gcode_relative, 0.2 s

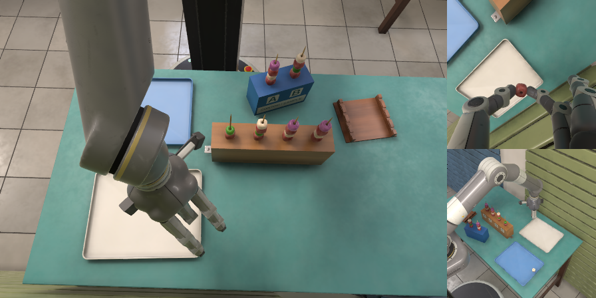R 711 74 962, 5 4 -100, 55 83 6, 18, tips 0 -22 175, 30 99 175, 0 19 178, -30 101 174. Base. Camera 797 184 1512, -36 -5 -93, -17 98 1

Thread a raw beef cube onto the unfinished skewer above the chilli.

G91 G1 X-31.1 Y12.7 Z28.9 A0.0 B0.4 C-6.3 S3.3
M100 (ring) 0.0 -4.9 2.4
